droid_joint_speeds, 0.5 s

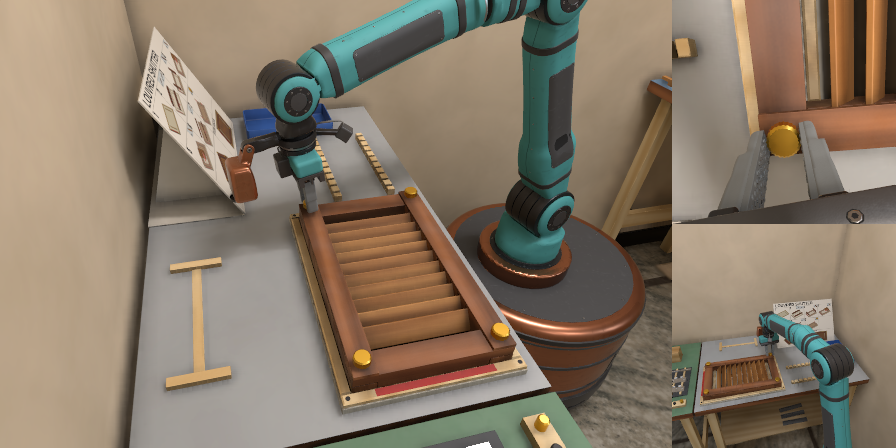R joints -18 13 93 1 81 5, 718 222 72, -14 -2 -99, -22 98 1, 25. Camera 794 966 607, -13 -77 -62, -99 16 2

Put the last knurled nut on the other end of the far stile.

[0.00, 0.00, 0.00, 0.00, 0.00, 0.01, 0.64]
